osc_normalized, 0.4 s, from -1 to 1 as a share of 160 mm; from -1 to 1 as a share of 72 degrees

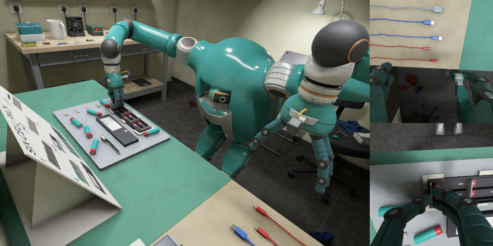R 441 -289 857, 0 8 -100, 0 100 8, 0, tips 0 -7 145, 12 7 146, -12 7 146. L 441 419 1037, 0 0 -100, 0 -100 0, 126, tips 0 75 145, 12 -74 147, -12 -74 147. Base. Camera 855 503 1324, -63 -58 -52, -72 69 10

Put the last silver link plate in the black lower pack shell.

[0.000, 0.000, 0.021, 0.000, 0.000, 0.000, 0.93, 0.000, -0.071, 0.022, 0.000, 0.067, 0.020, 0.000, 0.067, 0.020, 0.000, 0.000, 0.000, 0.000, 0.000, 0.000, -1.00, 0.000, 0.000, 0.000, 0.000, 0.000, 0.000, 0.000, 0.000, 0.000, 0.000, 0.000, 0.000]
